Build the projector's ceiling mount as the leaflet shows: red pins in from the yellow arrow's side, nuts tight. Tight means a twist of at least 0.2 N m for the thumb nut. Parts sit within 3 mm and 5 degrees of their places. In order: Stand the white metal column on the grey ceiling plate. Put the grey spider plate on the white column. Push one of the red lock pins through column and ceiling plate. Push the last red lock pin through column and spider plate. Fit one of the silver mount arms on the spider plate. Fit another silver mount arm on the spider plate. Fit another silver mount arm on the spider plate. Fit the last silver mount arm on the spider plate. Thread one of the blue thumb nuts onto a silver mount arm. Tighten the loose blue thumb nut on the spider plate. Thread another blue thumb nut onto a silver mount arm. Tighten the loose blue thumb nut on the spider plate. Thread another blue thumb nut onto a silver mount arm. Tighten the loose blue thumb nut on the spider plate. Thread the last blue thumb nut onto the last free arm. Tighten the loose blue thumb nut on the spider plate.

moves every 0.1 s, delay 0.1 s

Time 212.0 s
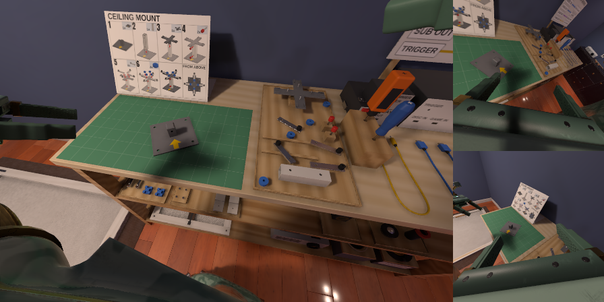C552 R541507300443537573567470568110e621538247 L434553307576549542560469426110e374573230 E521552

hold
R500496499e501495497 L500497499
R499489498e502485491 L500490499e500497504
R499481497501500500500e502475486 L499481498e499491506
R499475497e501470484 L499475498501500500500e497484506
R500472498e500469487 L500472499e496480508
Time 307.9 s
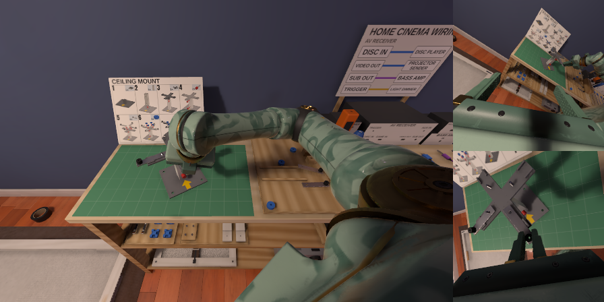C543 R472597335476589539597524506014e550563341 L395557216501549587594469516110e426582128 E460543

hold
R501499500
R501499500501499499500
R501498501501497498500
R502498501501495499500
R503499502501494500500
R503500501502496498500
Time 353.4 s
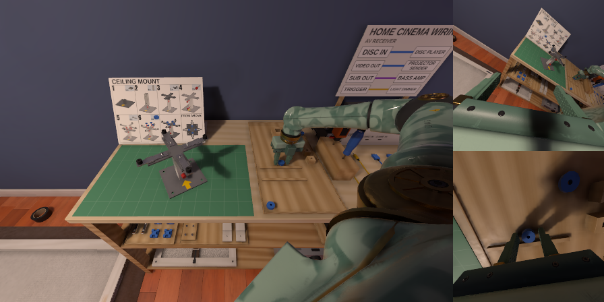C543 R559633372501600500600499507040e602547322 L395557216501549587594469516110e426582128 E460543

R500499499500500500500
hold
hold
R500496500
R500491500
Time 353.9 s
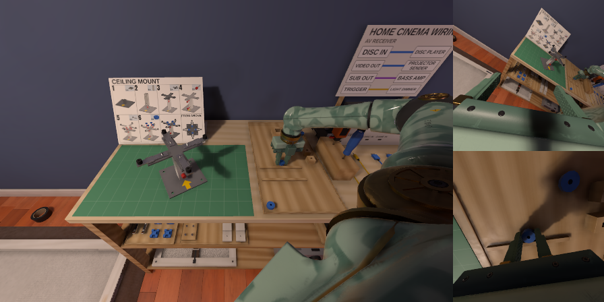C543 R559632372501600500600499507026e602547322 L395557216501549587594469516110e426582127 E460543

R500485500
R500481500
R501483500
R500488500
R500494500
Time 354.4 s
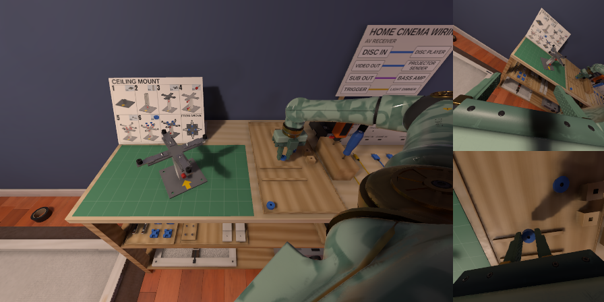C543 R559624372501600500600499507026e604545320 L395557216501549587594469516110e426582128 E460543

hold
hold
hold
R495498498502499500500
R488496497505498500500
R477492495509495500500
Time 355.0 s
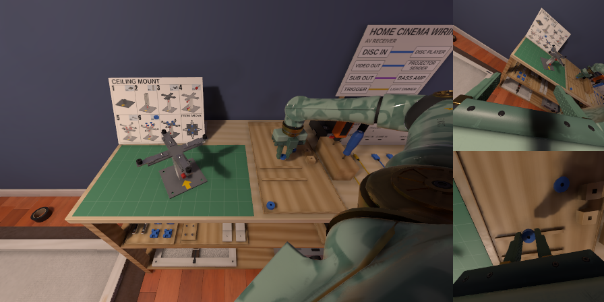C543 R556623371501600505600499509026e604545320 L395557216501549587594469516110e426582127 E460543

R466488493512491499500
R454483490516486499500
R444480488518483499500
R438478488518479500500
R435477488517476500500e475505521
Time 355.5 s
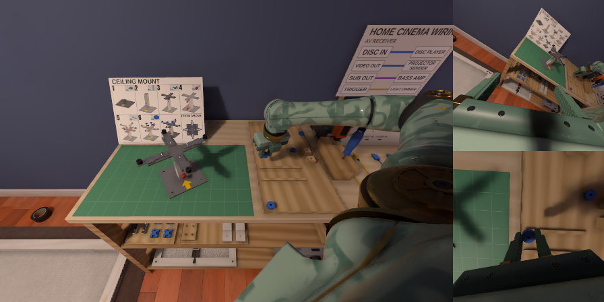C543 R532614366498595531594491533026e599547325 L395557216501549587594469516110e426582128 E460543

R434477488513474500500
R433476488510473499500
R433478488506472498500
R433478488502472497500
R434478488498472495500e446496522
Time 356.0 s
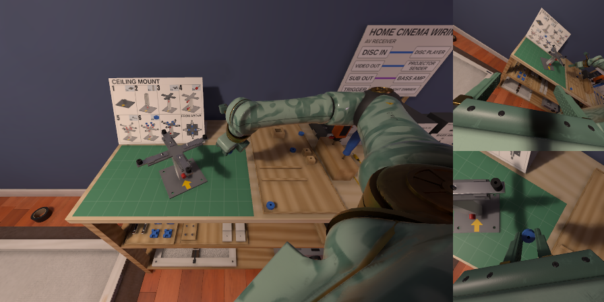C543 R492602360480590539563481576026e578550338 L395558216501549587594469516110e426582127 E460543

R435478488494472493500
R436478488491474490500
R436478488489476488500
R438479488488479487500
R443481488487482487500
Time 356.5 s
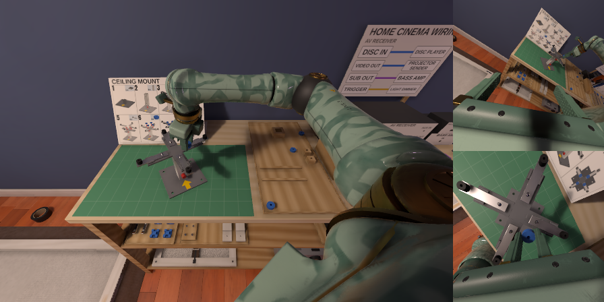C543 R462592355486598515524489596026e541543344 L395557216501549587594469516110e426582127 E460543

R454491490489486488500
R466503493492490490500
R482511496495495494500
R494513499
R501509501
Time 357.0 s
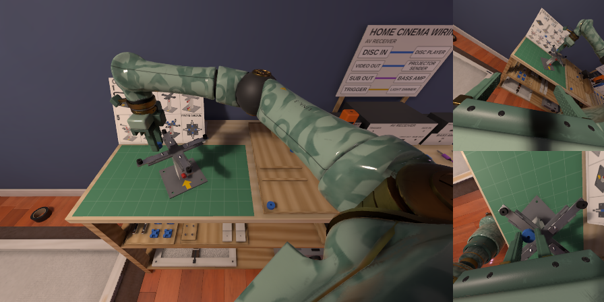C543 R446593351500600499507501600026e517542338 L395557216501549587594469516110e426582128 E461543

hold
hold
hold
hold
hold
hold
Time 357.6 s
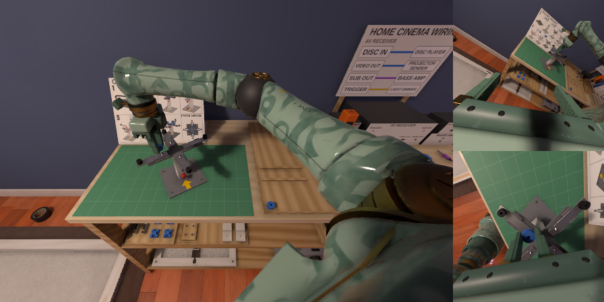C543 R446593351500600500508500600026e517543338 L395557216501549587594469516110e426582128 E460543

hold
R501501500
R502503500
R502504499501500500500
R502505499
R502505499
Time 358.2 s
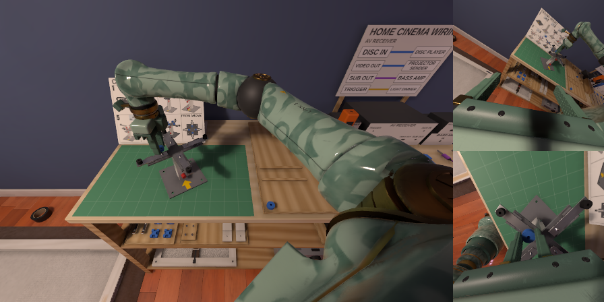C543 R447595351500600501508499600026e518544338 L395557216501549587594469516110e426582128 E460543

R502505500
R503505500
R502504499
R501504499
R501504500
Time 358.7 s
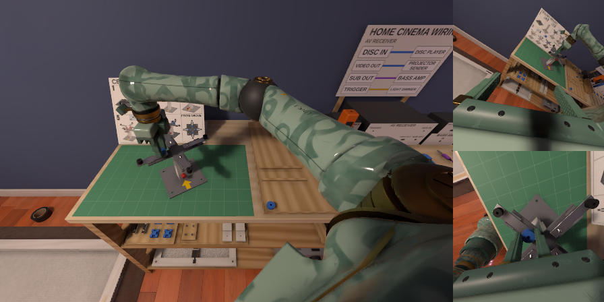C543 R448598351500600501508499600026e519545339 L395557216501549587594469516110e426582128 E460543

R500500500
R501499500
hold
hold
hold
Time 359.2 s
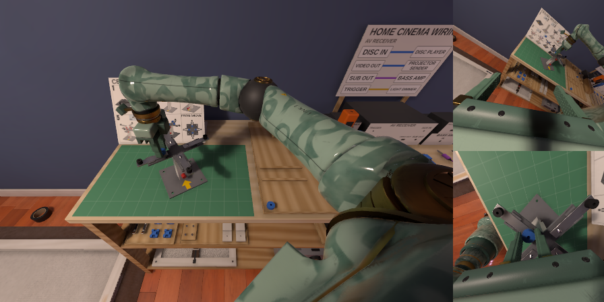C543 R448598351500600500508500600026e519545339 L395557216501549587594469516110e426582128 E460543

hold
R500500501500515500500
R499500502500531500500
R500500501500545500500
R500499500500553500500
R500499500500556500500
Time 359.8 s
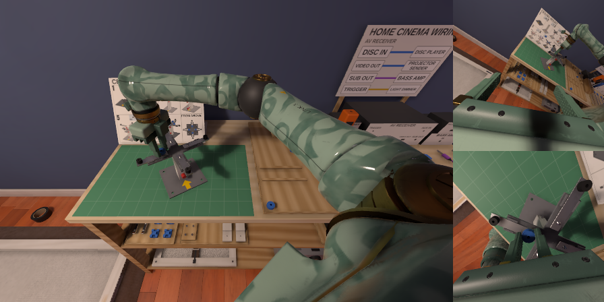C543 R447598351500600500554500584026e519542339 L395557216501549587594469516110e426582127 E460543

R500499500500557500500e500485499
R501499500501558501500
R501499500501558501500
R501500500500558500500
R500500500500558500500
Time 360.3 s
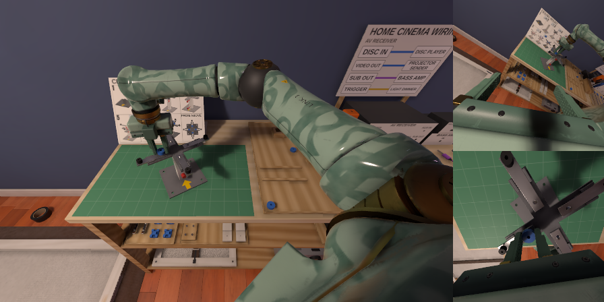C543 R447597351500600501599500483026e518535338 L395557216501549587594469516110e426582127 E460543

R500500500500557500500e497484496
R500500500500557501500
R500500500500558501500
R500500500500558501500
R500500500500557501500e497484495
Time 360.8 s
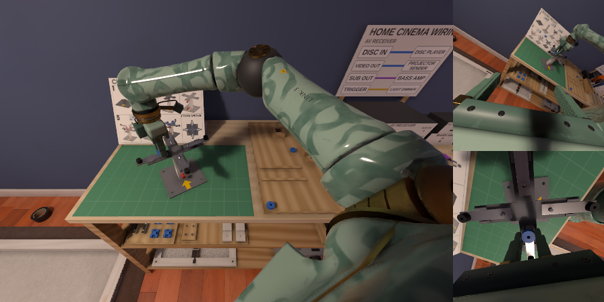C543 R447598351500600501544500410026e517528337 L395557216501549587594469516110e426582128 E460543

R500500500500557501500
R501500500500558500500e498493497
R501500500500558500500e500501500
R501500500500558501500e500501501
R501500500500558501500e500501501
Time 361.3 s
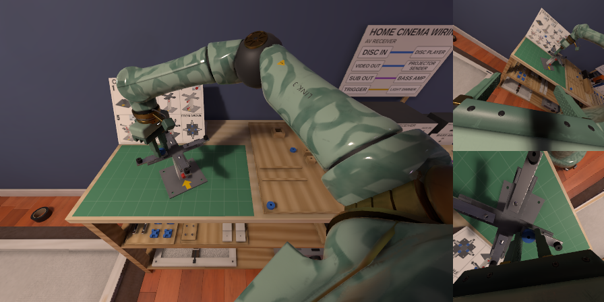C543 R447598351500600500443500418026e516525335 L395558216501549587594469516110e426582128 E460543

R500500500500557500500e500501500
R500500501500557500500e501501500
R500500500500558501500e501499500
R501500500500558501500e501501501
R501500500500558500500
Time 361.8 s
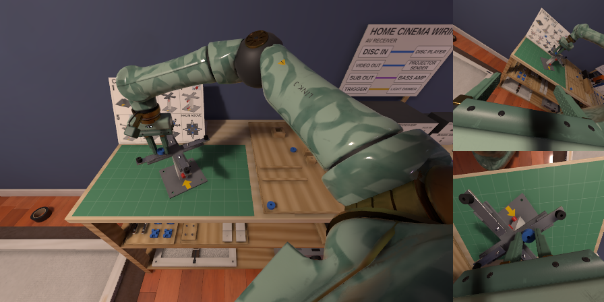C543 R447597351500600500402500520026e516525335 L395557216501549587594469516110e426582128 E460543

R501500501500556501500
R501500500501549500500
R501500500501538500500
R501500501500522500500
R501500501500508500500
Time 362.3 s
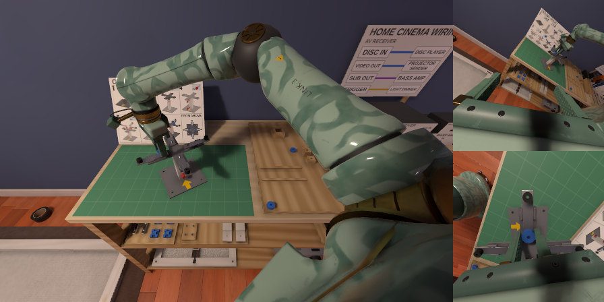C543 R447598351500600500442500582026e514521333 L395557216501549587594469516110e426582128 E460543

hold
hold
R501500500501500500511
hold
hold
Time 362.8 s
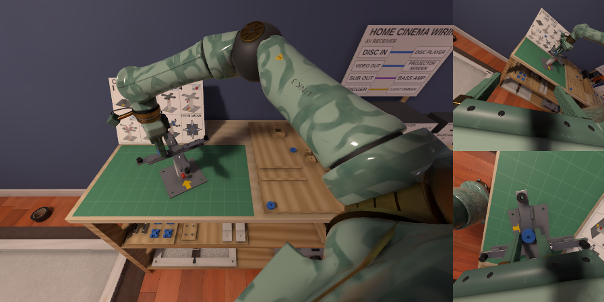C543 R447598351500600500445500583037e514521333 L395557216501549587594469516110e426582128 E460543

hold
R500499500500492500500
R500500500500478500500
R500500500500463500500
R500500499500451499500
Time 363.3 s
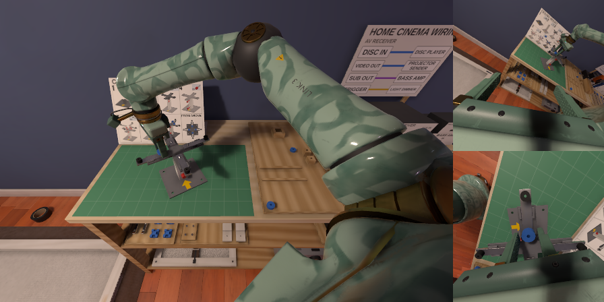C543 R447598351500600501428499570037e515523335 L395557216501549587594469516110e426582128 E460543

R500500499500444499500
R500500500500442499500e503512504
R500500500500442500500
R500499499500442500500
R501500499500442499500
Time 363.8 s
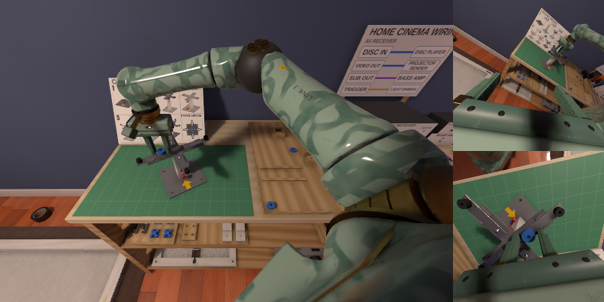C543 R447598351500600501407500464037e517530337 L395557216501549587594469516110e426582128 E460543

R500500500500442499500
R500500500500442499500
R500500500500442500500e501510502
R501500500500443500500
R501500499500443499500
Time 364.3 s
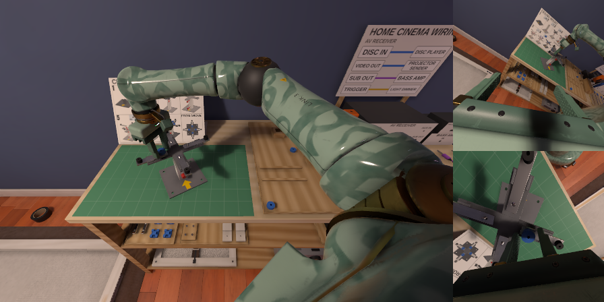C543 R447598351500600500476500403037e518537338 L395557216501549587594469516110e426582127 E460543

R500499500501442499500
R500500500500442500500
R500500500500442500500
R500500499500442500500
R500499499501442500500
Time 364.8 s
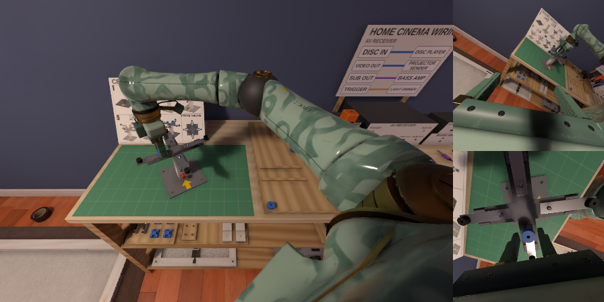C543 R447598351500600500573500432037e519544339 L395557216501549587594469516110e426582127 E460543

R500500499501442499500
R500500500501442499500
R500500500500442500500
R500500500500442500500
R500499500500442500500
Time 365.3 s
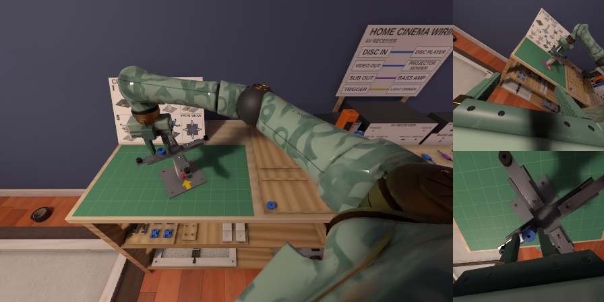C543 R447598351500600500595500531037e518551338 L395557216501549587594469516110e426582127 E460543

R500499499500447499500
R500500499500455499500
R500500500500469500463
hold
R501499500501497500500
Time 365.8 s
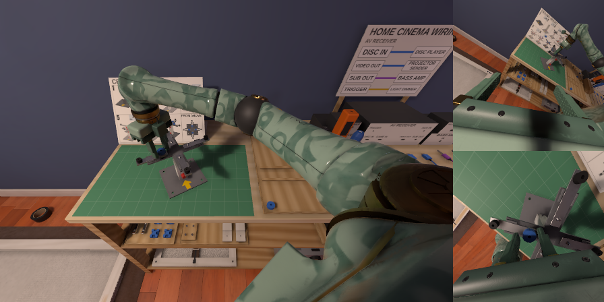C543 R447598351500600500545500589025e517555337 L395557216501549587594469516110e426582127 E460543

hold
R500499500500508500500
R500499500500523501500
R501499500500538501500
R501500499500549500500e503486503
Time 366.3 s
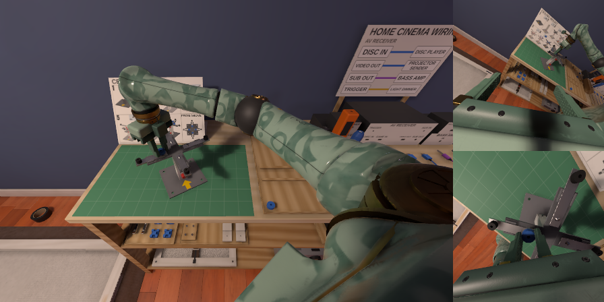C543 R447598351500600500570500572025e518553338 L395557216501549587594469516110e426582127 E460543

R500500499500556500500
R500500500500558500500
R501500500500559501500
R501500500500559501500
R501500500500558501500
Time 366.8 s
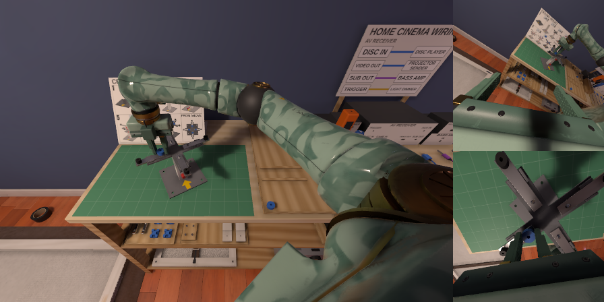C543 R447598351500600501597500475025e519546339 L395557216501549587594469516110e426582128 E460543

R500500500500558500500
R500500500500559500500
R500500500500559501500
R500500500500558501500
R501500500500558501500
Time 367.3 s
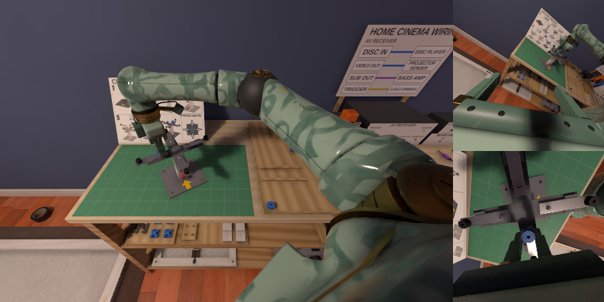C543 R447598351500600501524501403025e518540339 L395557216501549587594469516110e426582128 E460543

R500500500500559501500
R500500500500559501500e499484498
R500500500500558501500
R501500500500558501500
R501500500500559500500
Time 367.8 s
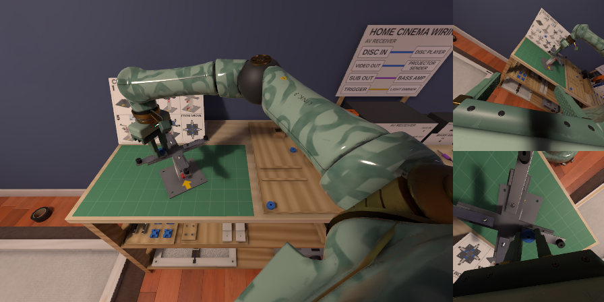C543 R447598351500600501426500432025e518533338 L395557216501549587594469516110e426582128 E460543

R500500500500559500500
R500500500500558501500
R501500500500558501500
R501500501500559501500e496485495
R501500501500559500500
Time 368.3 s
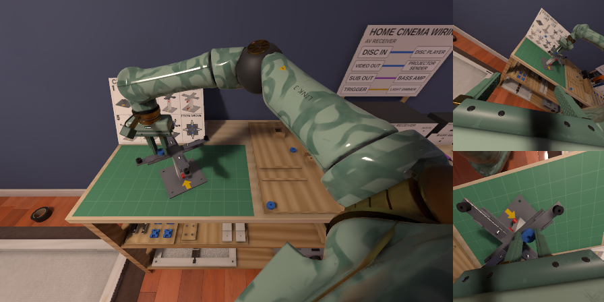C543 R447598351500600500403500523025e516526336 L395557216501549587594469516110e426582128 E460543

R501500501500553500500
R501500500501545500500
R501500500501531500500
R501500500501514500500
hold
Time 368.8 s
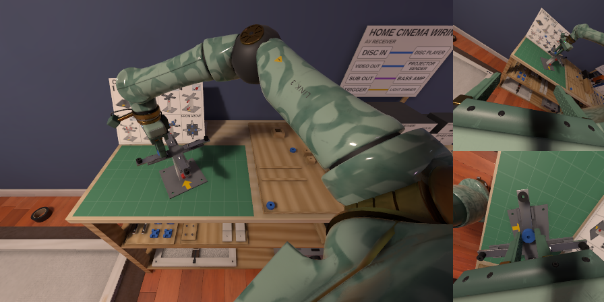C543 R447598351500600500447500585025e514522334 L395558216501549587594469516110e426582128 E460543

R501500501500500500500
hold
hold
R501500500501500500512
hold
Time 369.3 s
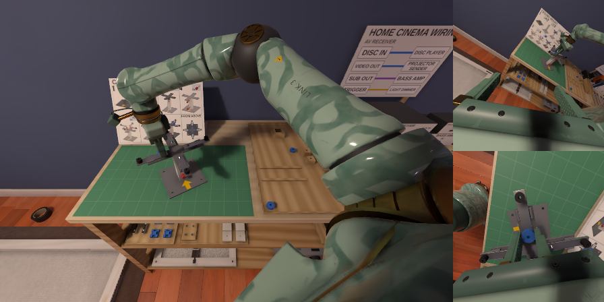C543 R447598351500600500448500585025e514522334 L395558216501549587594469516110e426582128 E460543

hold
hold
R500500499500498500500
R500500499500487500500
R500500500500472500500
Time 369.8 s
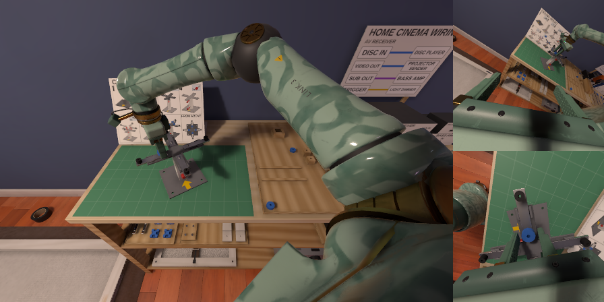C543 R447599351500600501445499584037e515522334 L395558216501549587594469516110e426582128 E460543

R500499500500457500500e502508504
R500499500500447499500
R500500499500443499500
R500500500500442499500
R501500500500442500500
